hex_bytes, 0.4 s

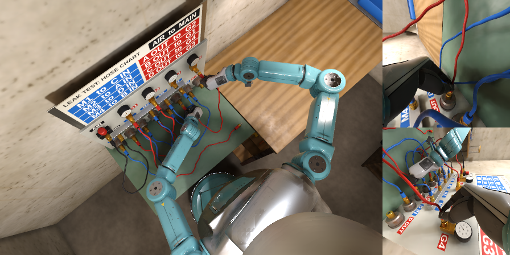R 62 967 469, -44 72 54, -78 0 -63, 0, tips 15 37 125, 16 55 126, 7 44 69. L -18 1163 387, -52 71 48, -77 -14 -62, 0, tips 16 -37 125, 16 -55 127, 7 -43 71. Base. Camera 2104, 0 97 25, 100 0 0

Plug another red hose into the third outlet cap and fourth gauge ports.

8517F97E27D083D7DFDBE7F87A38007EB85D7FC7F37FB80D8547F47F47E28317DADBE7FF8488067F77937F0800800800804800801
